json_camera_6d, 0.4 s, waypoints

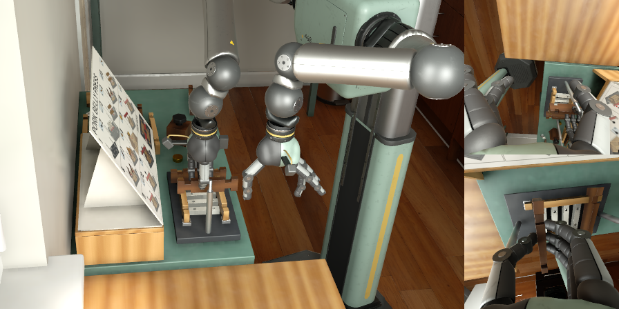R -75 61 1608, -7 76 64, -15 -65 75, 9, tips 0 -14 145, 23 12 147, 0 12 147, -23 12 147. L 91 82 1445, -6 83 55, -98 4 -17, 96, tips 0 58 145, 23 -102 129, 0 -56 147, -23 -102 129. Base. Camera 1078, 6 -83 -55
{"right": {"position": [-0.075, 0.061, 1.608], "rotation": [-0.987, 0.042, -0.155, -0.145, -0.646, 0.749], "gripper": 0.009, "thumb": [0.000, -0.014, 0.145], "index": [0.023, 0.012, 0.147], "middle": [0.000, 0.012, 0.147], "ring": [-0.023, 0.012, 0.147]}, "left": {"position": [0.091, 0.082, 1.445], "rotation": [0.165, 0.549, -0.819, -0.985, 0.044, -0.169], "gripper": 0.096, "thumb": [0.000, 0.058, 0.145], "index": [0.023, -0.102, 0.129], "middle": [0.000, -0.056, 0.147], "ring": [-0.023, -0.102, 0.129]}, "base": [0.000, 0.000, 0.000]}

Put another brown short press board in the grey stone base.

{"right": {"position": [-0.078, 0.099, 1.629], "rotation": [-0.987, 0.038, -0.156, -0.144, -0.641, 0.754], "gripper": 0.000, "thumb": [0.000, 0.001, 0.138], "index": [0.023, 0.004, 0.143], "middle": [0.000, 0.003, 0.144], "ring": [-0.023, 0.003, 0.143]}, "left": {"position": [0.090, 0.082, 1.445], "rotation": [0.165, 0.549, -0.820, -0.985, 0.045, -0.169], "gripper": 0.097, "thumb": [0.000, 0.059, 0.146], "index": [0.023, -0.103, 0.129], "middle": [0.000, -0.056, 0.147], "ring": [-0.023, -0.103, 0.129]}, "base": [0.000, 0.000, 0.000]}
